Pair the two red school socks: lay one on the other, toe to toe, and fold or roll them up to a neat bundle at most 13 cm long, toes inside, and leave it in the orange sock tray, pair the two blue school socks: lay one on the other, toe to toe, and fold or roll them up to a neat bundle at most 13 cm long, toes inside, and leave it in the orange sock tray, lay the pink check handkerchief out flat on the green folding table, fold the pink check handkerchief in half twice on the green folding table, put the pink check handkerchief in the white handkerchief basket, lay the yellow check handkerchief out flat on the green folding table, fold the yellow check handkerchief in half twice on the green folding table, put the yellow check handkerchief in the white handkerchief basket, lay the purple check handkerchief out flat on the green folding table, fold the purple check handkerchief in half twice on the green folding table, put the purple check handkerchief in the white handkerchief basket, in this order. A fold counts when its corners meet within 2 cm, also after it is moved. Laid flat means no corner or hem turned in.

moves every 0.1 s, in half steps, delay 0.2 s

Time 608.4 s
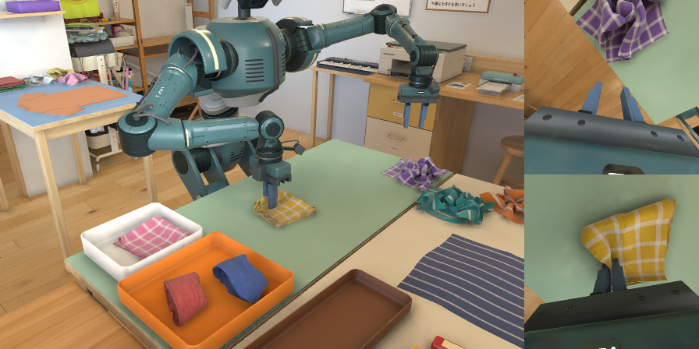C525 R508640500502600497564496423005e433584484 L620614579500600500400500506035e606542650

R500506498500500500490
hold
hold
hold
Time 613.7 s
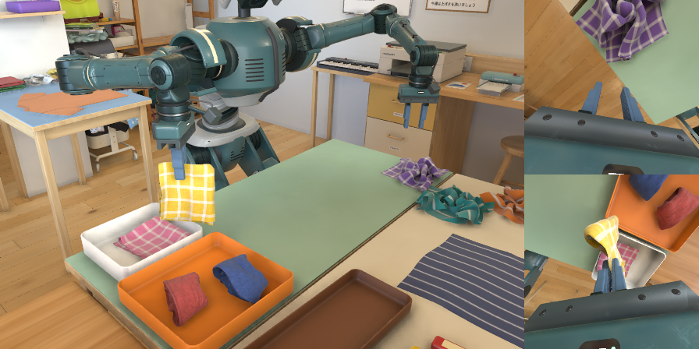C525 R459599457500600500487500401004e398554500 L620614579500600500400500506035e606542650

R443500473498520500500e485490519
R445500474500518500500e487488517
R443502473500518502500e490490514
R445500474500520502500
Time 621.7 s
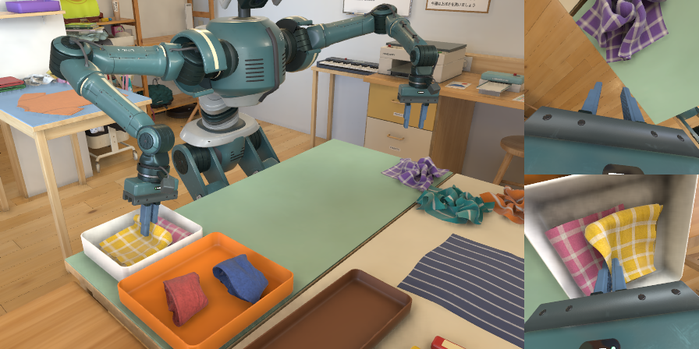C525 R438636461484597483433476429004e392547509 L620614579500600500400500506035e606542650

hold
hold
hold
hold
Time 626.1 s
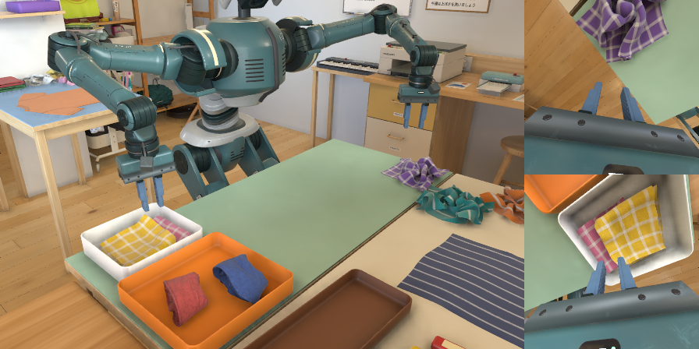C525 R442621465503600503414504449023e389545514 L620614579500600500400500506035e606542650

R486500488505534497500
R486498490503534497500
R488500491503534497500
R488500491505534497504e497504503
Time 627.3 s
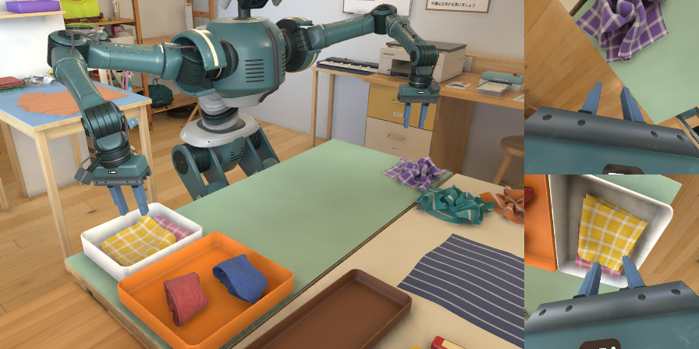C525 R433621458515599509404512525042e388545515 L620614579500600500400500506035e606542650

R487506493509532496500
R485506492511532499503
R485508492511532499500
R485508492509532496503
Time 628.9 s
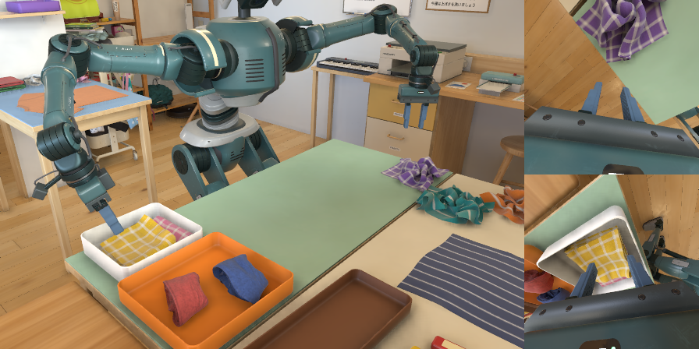C525 R424625454530594516448503585055e389546513 L620614579500600500400500506035e606542650

R495500495500498502497
R490500491497496503490
R487502486497492505500
R485500484496490509491
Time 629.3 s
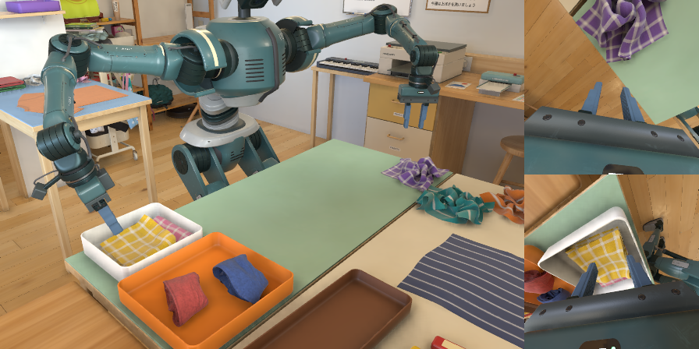C525 R424625453530594515447503585053e390546513 L620614579500600500400500506035e606542650

R484502483493490511500
R482502483493490511489
R484502483493488511500
R485504484493486511489
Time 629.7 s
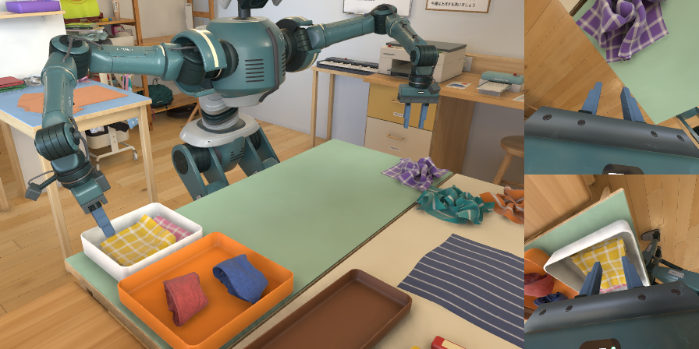C525 R421626450523596514442502581036e390547511 L620614579500600500400500506035e606542650

R486504488493488511500
R490504489493488511492
R492504492491488510500
R493506494491488510492
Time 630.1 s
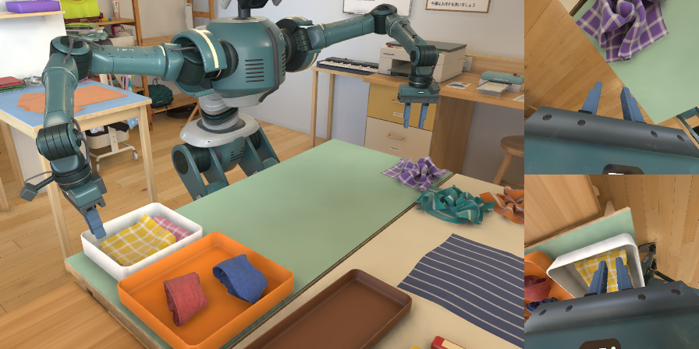C525 R417627447513599510434501575012e391547510 L620614579500600500400500506035e606542650

R495510497493490511500
R498518500493492511500
R500532502491496510500
R500542502492500508500
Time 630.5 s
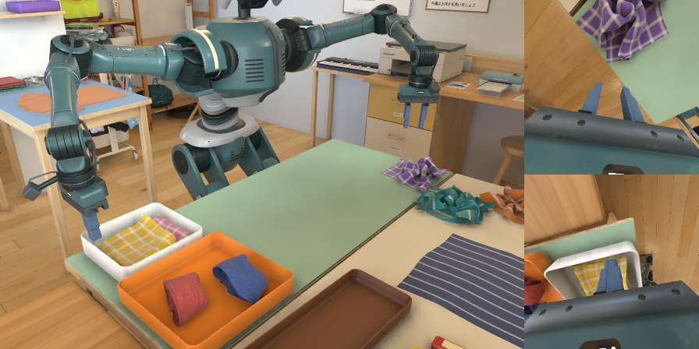C525 R416628445505600505428500569000e392547510 L620614579500600500400500506035e606542650

R500544500
R502536500498500501500
R502526500
R500518502
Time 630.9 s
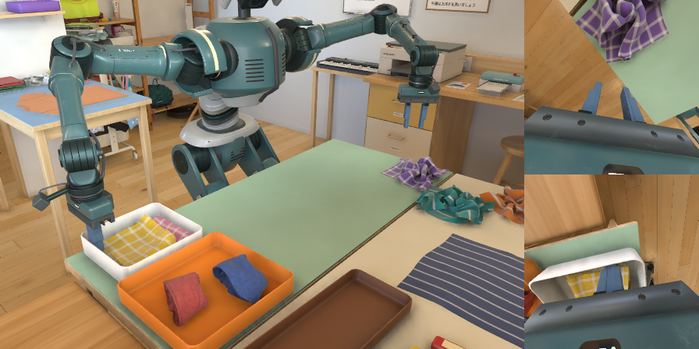C525 R416636446500600501427500569000e392547508 L620614579500600500400500506035e606542650

R503512505
R508504508
R508498508503500497500
R505498503505500495500
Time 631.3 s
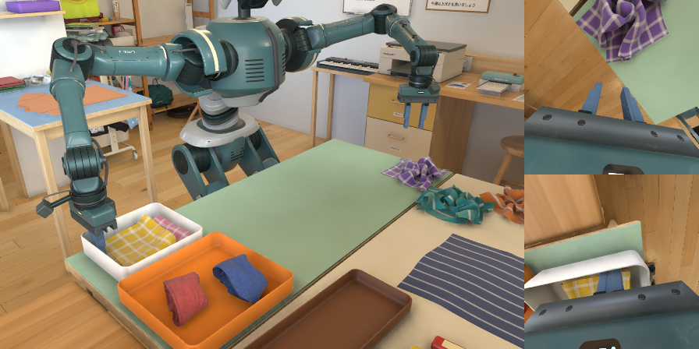C525 R416640446500600500427500569000e393548507 L620614579500600500400500506035e606542650

R501496502508500494500
R501494502508500494500
R504492501506500493500
R504494501506500493500
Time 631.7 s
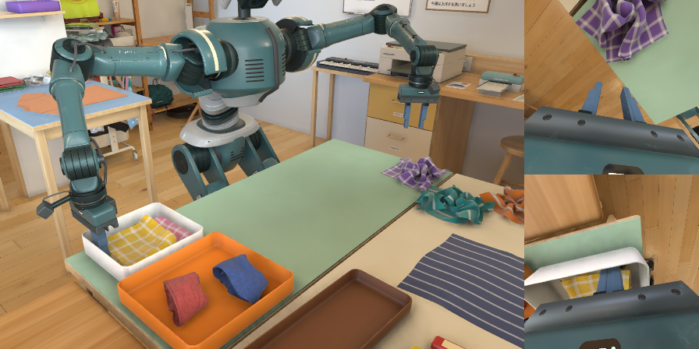C525 R417640447504600504427500569000e393548507 L620614579500600500400500506035e606542650

R501494502508500494500
R501494502508500494500
R503494503508500494500
R503494503508500494500
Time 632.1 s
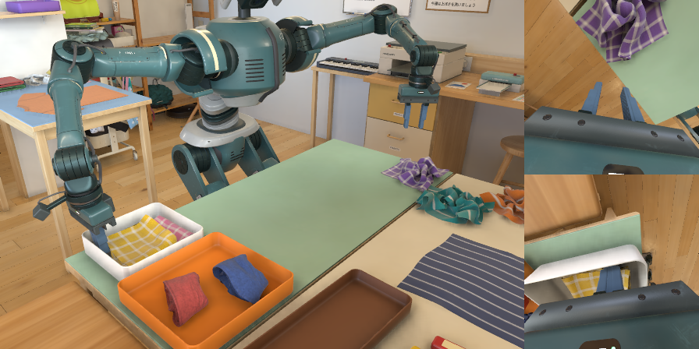C525 R418638448509599510427500569000e393549507 L620614579500600500400500506035e606542650

R503494503506500493500
R503494503506500493500
R503494505508500494500
R505494505508500492500
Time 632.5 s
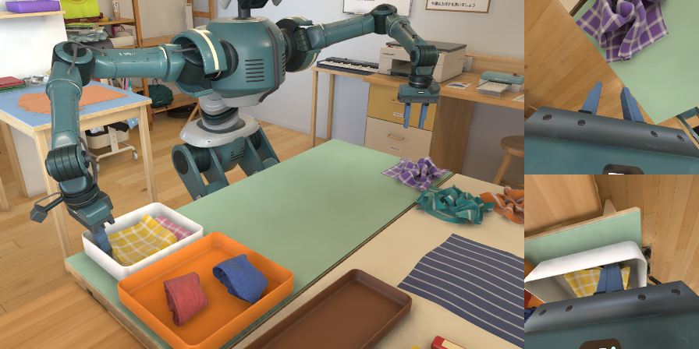C525 R419637448514598514427500569000e394550506 L620614579500600500400500506035e606542650

R505494505508500494500
R505492505506500493500
R505492503505500495500
R503494503505500497500
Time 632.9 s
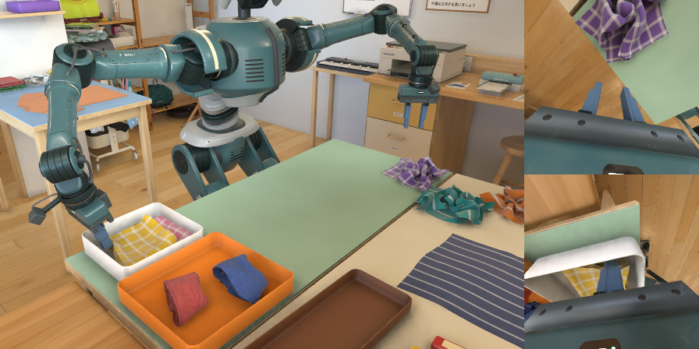C525 R420636450518596520427500568000e394551505 L620614579500600500400500506035e606542650

R503498503503500497500
hold
hold
hold
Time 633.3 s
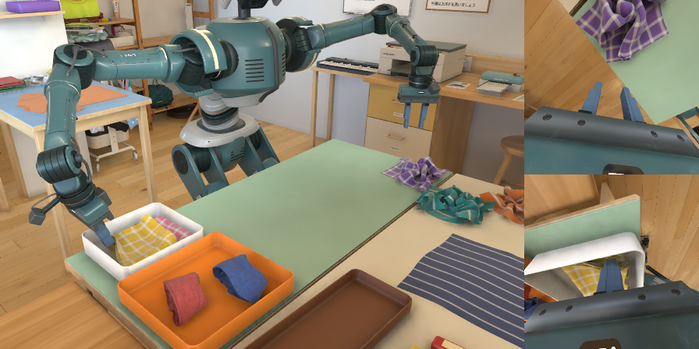C525 R420635450521595523427500568000e395551505 L620614579500600500400500506035e606542650

R497502497497500503500
R495504497495500505500
R495506495495500505500
R493508494494500507500
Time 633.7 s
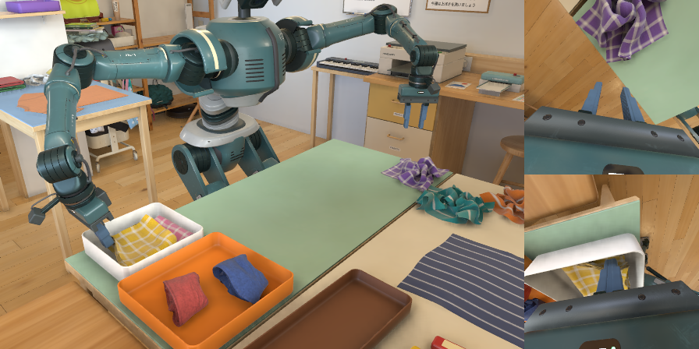C525 R420635450520596521427500568000e394551505 L620614579500600500400500506035e606542650

R495510495492500508500
R495508495492500508500e494502509
R495508495492500508500e494504507
R497508495492500508500e496496507
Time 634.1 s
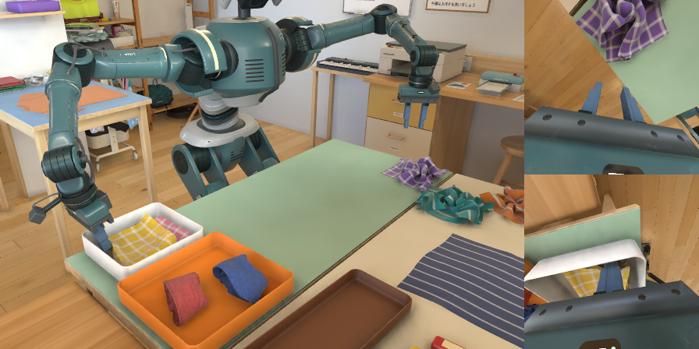C525 R419637449515598516427500569000e394550505 L620614579500600500400500506035e606542650

R497508497492500508500
R497506497490500508500
R495506495490500508500
R495504495492500508500
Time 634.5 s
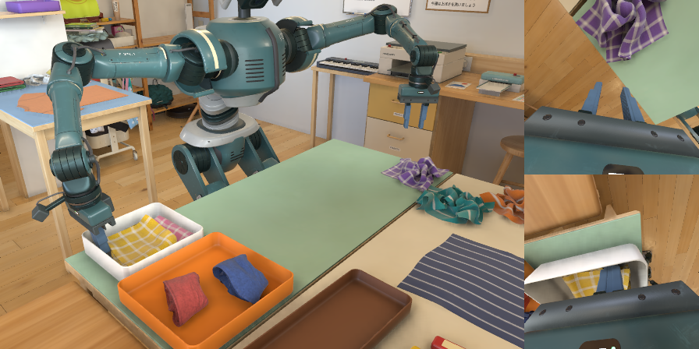C525 R418638448510599511427500569000e393550506 L620614579500600500400500506035e606542650

R495504495492500508500
R493504494492500508500
R495504495494500507500
R497502497497500505500
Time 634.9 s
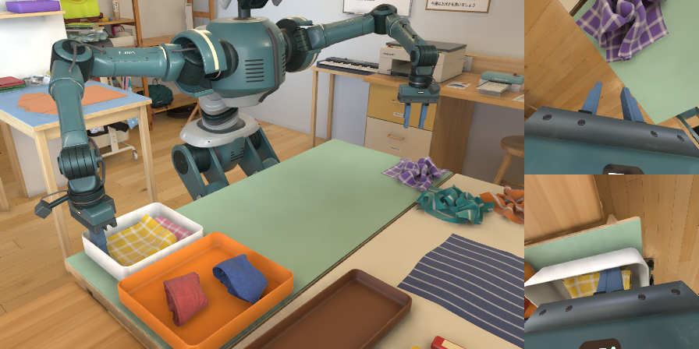C525 R417639447504600504427500569000e393549507 L620614579500600500400500506035e606542650

R497496497
R497486497
R499478498
R500472500500500498510
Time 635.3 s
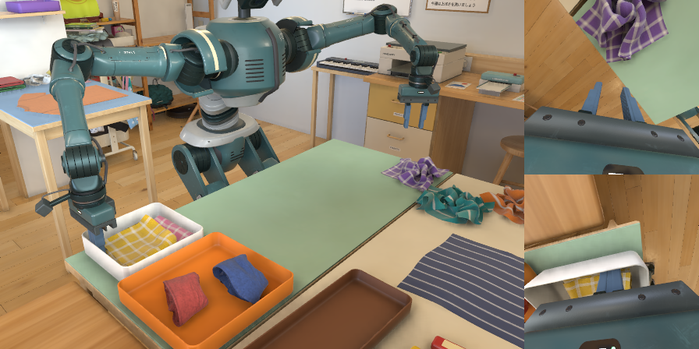C525 R416639446500600501427500569000e393548507 L620614579500600500400500506035e606542650

R502466500500500498508
R502462500502500499506
R502466500503500497500
R502472500503500497512
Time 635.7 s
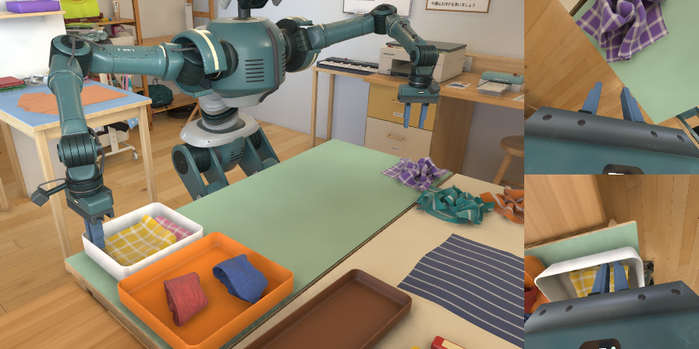C525 R416632446501600501427500568006e392547509 L620614579500600500400500506035e606542650

R505480503505500495500
R509484504508500492510
R511488505511500490500
R513490505511500490508
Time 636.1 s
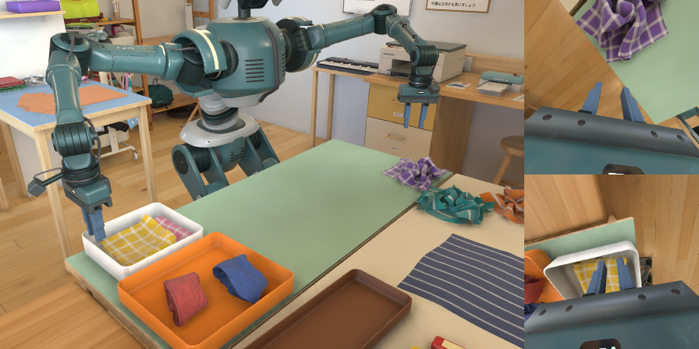C525 R417627446504600504427500569024e391546511 L620614579500600500400500506035e606542650

R513492507511500490500
R513494507508500492504
R511496507508500494500
R509498504505500495500
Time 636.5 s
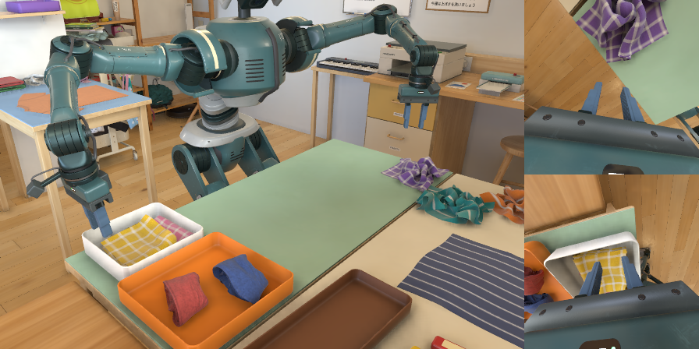C525 R419625447510599511427500568036e392547509 L620614579500600500400500506035e606542650

R506500501503500497500
hold
hold
R505496505498498500500
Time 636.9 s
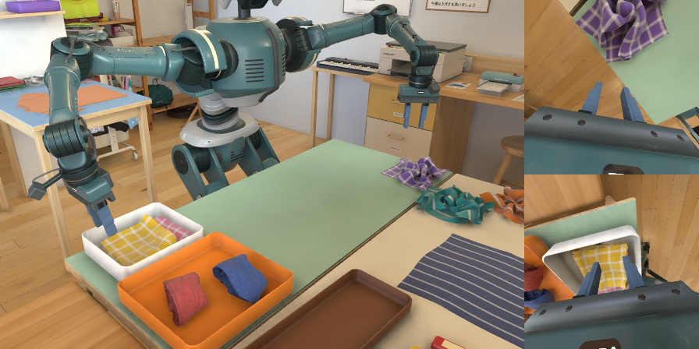C525 R421624448514598515427500568040e392548509 L620614579500600500400500506035e606542650

R510492509498494500500
R514488510498490501500
R517488513498488501500 L500498500
R519486515496486499500
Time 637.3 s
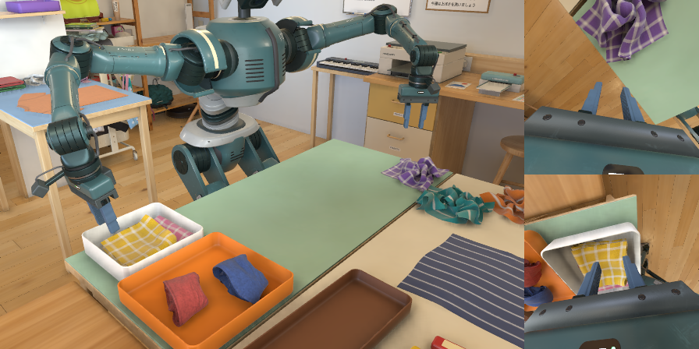C525 R422623449514598515426501567040e392547509 L620614579500600500400500506035e606542650

R522484518496484499500 L500498502500502500500
R528482519496484501500e493498511
R530480520496482501500
R533480523496480499500
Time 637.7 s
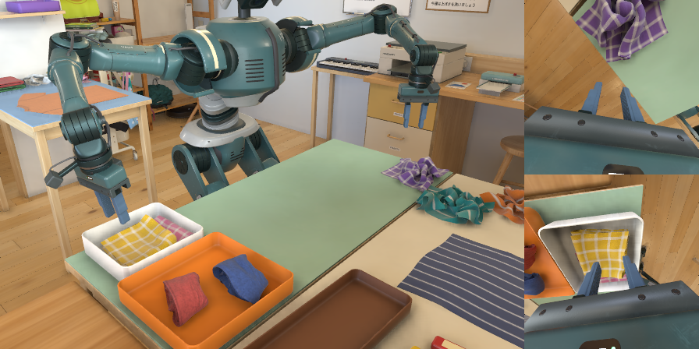C525 R427620453512598513418502557040e391545511 L620614579500600500400500507035e606542651

R537482526494478499500 L500500500500502500500
R543484527494476499500 L500500502
R546488530496476501500 L500498502
R548490531498478501500 L500498502500502500500
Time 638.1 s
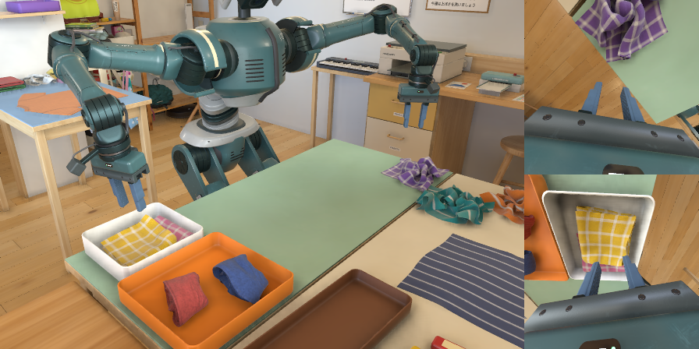C525 R433616458510599511411504546040e389544514 L620614579500600500400500507035e606542651

R549490533498480500500
R550490531498480500500 L500498500
R554492532498480501500 L500498502500502500500
R554494532498480501500e506518483
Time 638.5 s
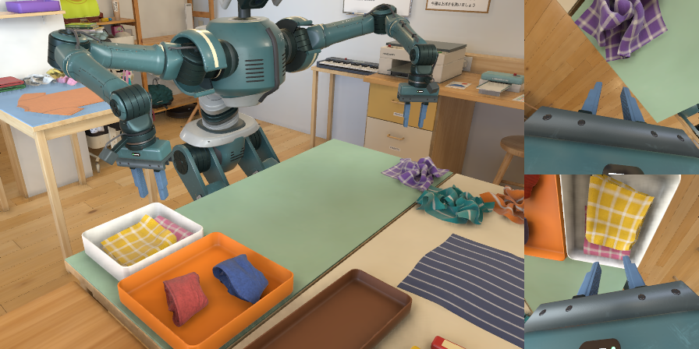C525 R445613465508599509404505528040e390544514 L620614580500600500400500508035e606542651

R554492532498478500500 L500498502500502500500
R556492533498478500500
R558492533498480501500 L500498502500502500500
R558492533498480500500
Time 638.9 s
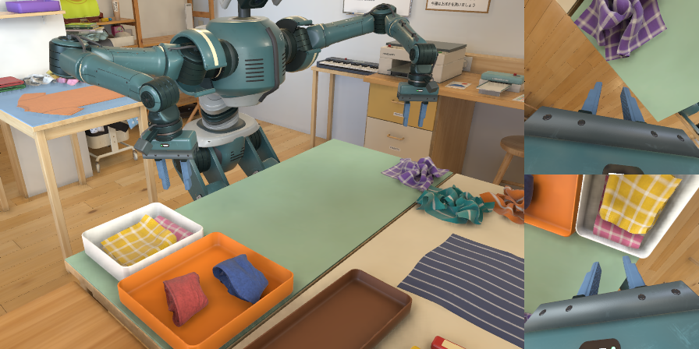C525 R457611472505600508401504512040e391547510 L620613580500600500400500510035e606542652

R558494533498480500500 L500498502500502500500
R558494533498480501500
R560494534498478501500 L500498502500502500500
R560496534498478500500
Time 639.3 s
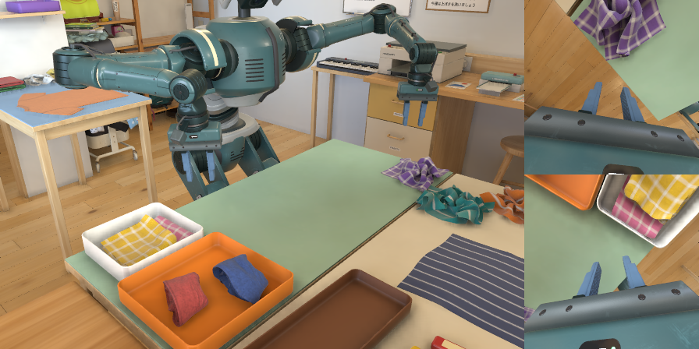C525 R469610480504600507400504497040e396551503 L620613580500600500401500511035e606542652

R560496532498480500500 L500498502500502500500
R562496532498480500500
R560496532498478501500 L500500502500502500500
R562496534498478501500
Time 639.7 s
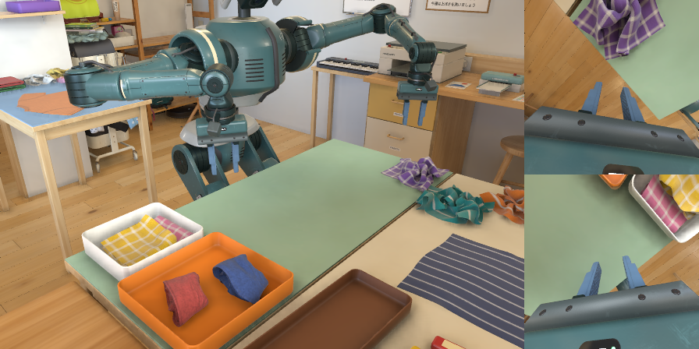C525 R482609487502600505402503481040e405560494 L620612581500600500401500513035e606542652

R560498534496480499500 L500498502500502500500
R560498534496480499500 L500498502
R560498534498478501500e578526470 L500498502500502500500
R560498532498478501500 L500498502
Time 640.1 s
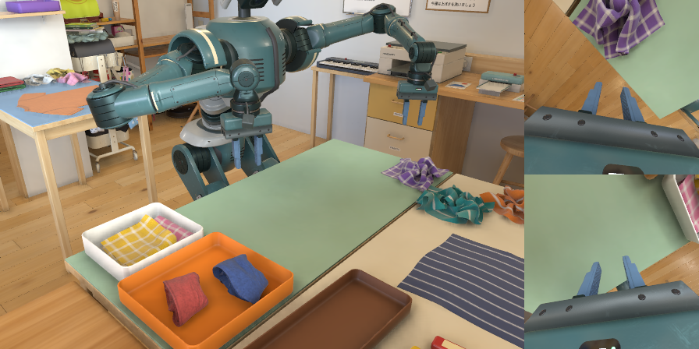C525 R494608493501600503405502467040e420569485 L620612581500600500401500514035e606542653

R558500531498480501500e575514480 L500498502500502500500
R558500533498480500500e572496483
R558500531498480500500e567486486 L500500502500502500500
R558500531500480500500e569482489
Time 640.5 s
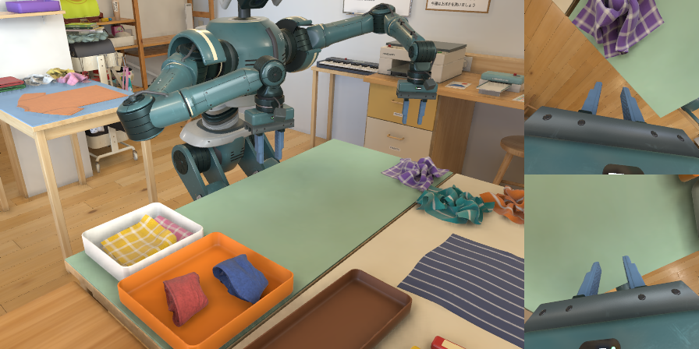C525 R508608501500600501413500451040e437574480 L620612581500600500401500515035e606542653

R560500534500482500500e568482490 L500498502500502500500
R558502533500482500500e571490497 L500498502500502500500e500498502
R560502534500482498500e570490501 L500496502500502500500e500492502
R560502532500482498500e569492505 L500498502500502500500e500494502
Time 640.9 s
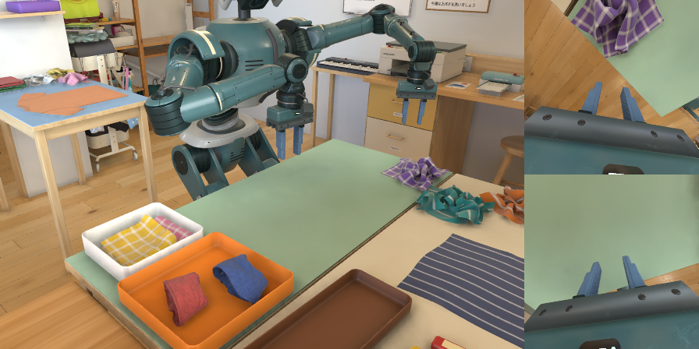C525 R521608508499600500421499439040e452570477 L619612582500600500401500517035e606542654

R562502532500482498500e570498509
R562502532500480500500 L500498500500502500500
R562504532500480500500 L500498502
R563504535500482498500 L500498502500502500500
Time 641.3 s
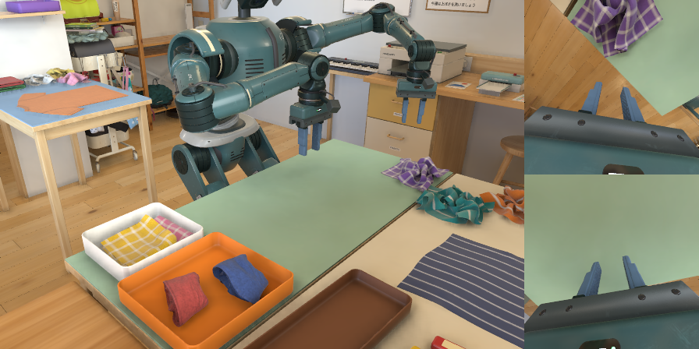C525 R534608515500600500430500428040e468569478 L619611582500600500402500518035e605541654

R562504534500482498500 L500498502500502500500
R560506532500482500500 L500498502500502500500
R560506532500482500500 L500498502500502500500
R562506532500482498500
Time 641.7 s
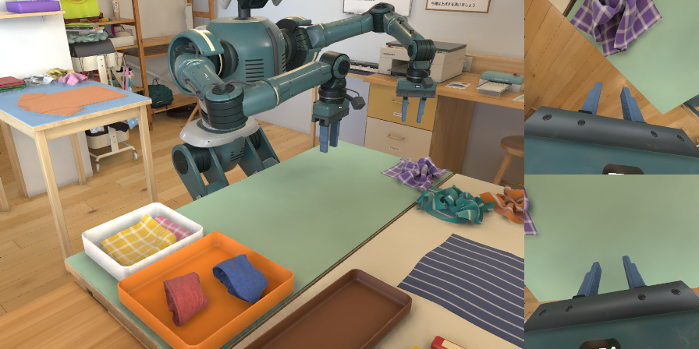C525 R546609522500600500440500420040e483569483 L619611583500600500402500519035e605541654

R560506532500480498500 L500498502500502500500
R558506531499480498500
R557506529499482498500 L500498502500502500500
R559508529500482500500
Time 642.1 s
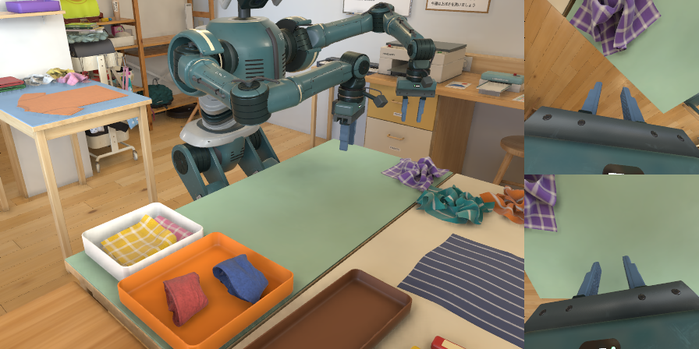C525 R561610530499600500453500412040e496569490 L619610583500600500402500521035e605541655

R557510529500482500500 L500500502500502500500
R555510528500482498500 L500500502
R553510528500482498500 L498498501500502500500
R551510525500480498500 L498498501
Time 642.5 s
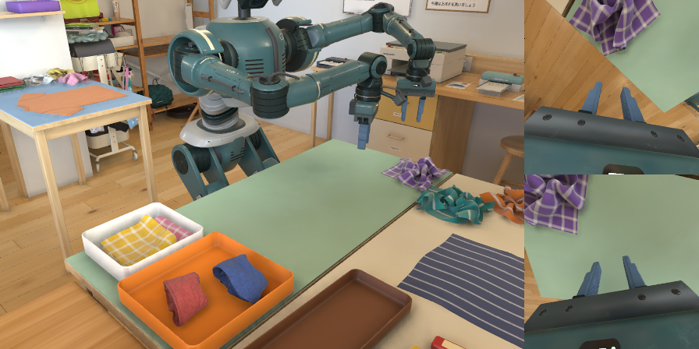C525 R573612536499600500466500406040e507568499 L619610583500600500402500522035e605541655

R549510525500482498500 L500498502500502500500
R547512524499484498500
R547514524499484498500 L500498502500502500500
R548524522499486498500
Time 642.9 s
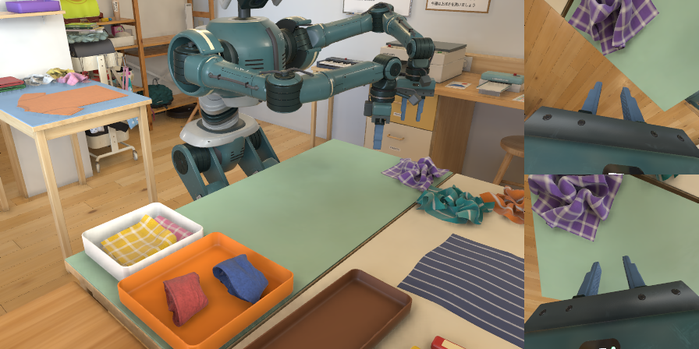C525 R584614542500600500479500402040e516567508 L619610584500600500403500523035e605541656

R546536522499490498500 L500500502500502500500
R542546521501492496500
R536548520501492496500 L500498500
R527548515499494496500 L500498500500502500500
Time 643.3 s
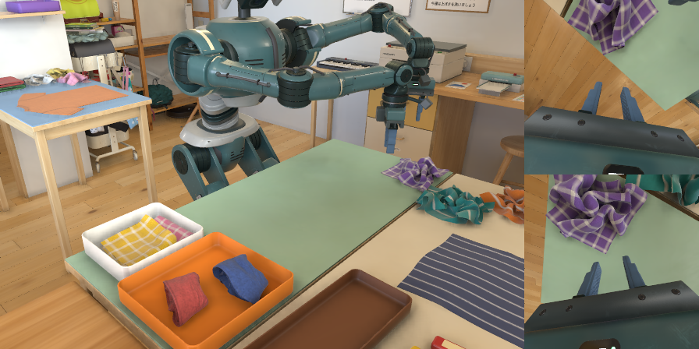C525 R594621547501600500489500401040e523568519 L619610584500600500403500525035e605541656

R520544509499494496500
R516540504 L500500502
R511536505
R507534504
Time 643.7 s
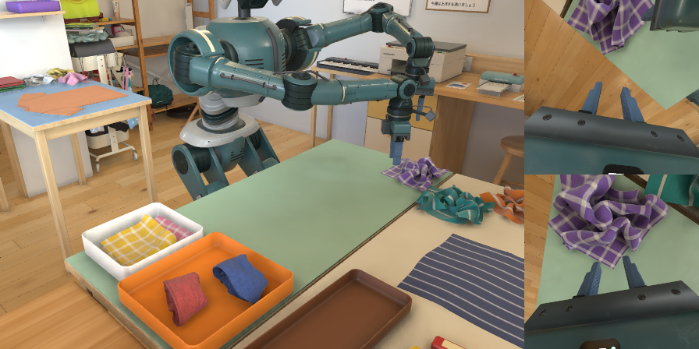C525 R600631550503600500494500400040e526572528 L619609584500600500403500526035e605541656

R504530501 L500498500
R502526500 L500498500500502500500
R502522500
R502512500
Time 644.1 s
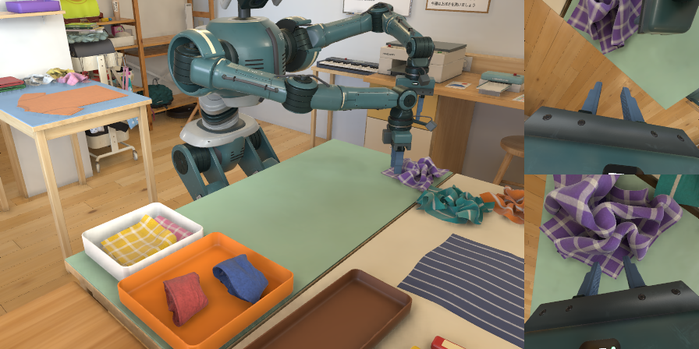C525 R601638551503600500494500400040e527575532 L619609584500600500403500526035e605541657

R500504498
R500500500500498500497
R500500500500498500496
R500500500500500500490
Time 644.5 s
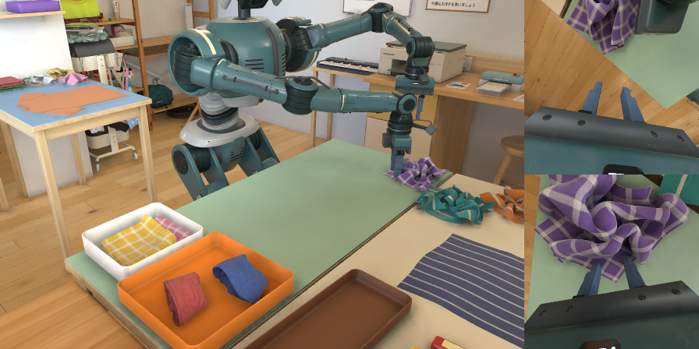C525 R601640551503600500494500400040e527577533 L619609584500600500404500526035e605541657

hold
R500500500500500500510
hold
hold
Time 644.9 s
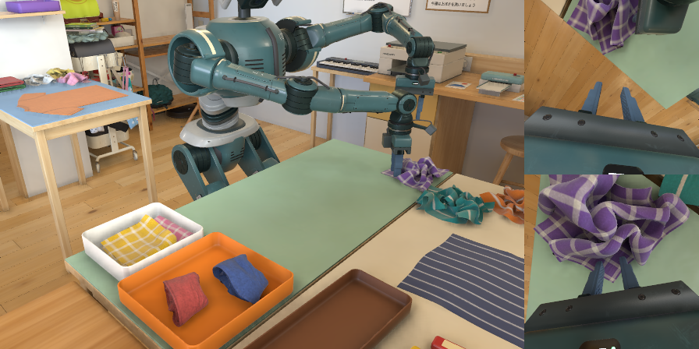C525 R601640551503600500494500400029e527577533 L619609584500600500404500526035e605541657

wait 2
R500504500
R500506500
R500506500
R500510500
hold
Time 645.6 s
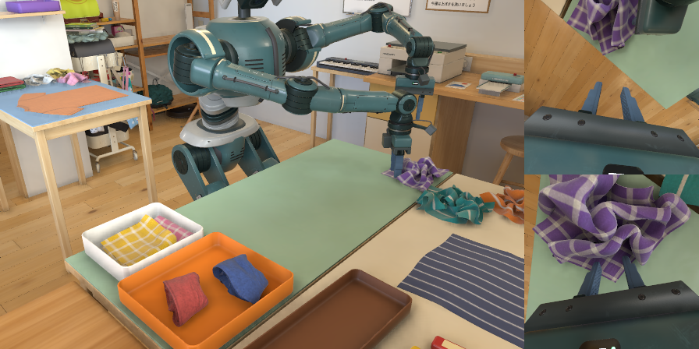C525 R601640551503600500494500400038e527577534 L619609584500600500404500526035e605541657

hold
R500510500500500500493
R498510500
hold
R499510498
